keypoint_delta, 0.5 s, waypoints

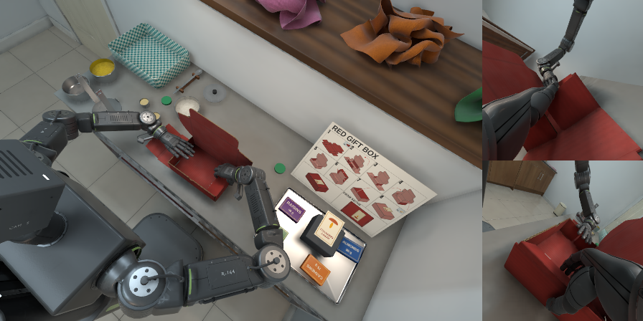R 7 921 320, -4 100 3, -85 -5 52, 50, tips 13 9 104, 18 72 105, 3 72 105, -10 69 102, -23 69 92. L -192 953 433, 41 81 -42, -72 57 39, 22, tips 40 -89 62, 22 -118 84, 4 -129 85, -15 -122 82, -34 -103 71. Base. Camera 967, 8 91 41, 100 -8 0

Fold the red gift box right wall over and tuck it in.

R511513507480499512519501488t499509499i499493500m500496500r500498500l500498500 L502509500492502498499497495t501502502i501498497m500500500r500501501l499504505 B500500500
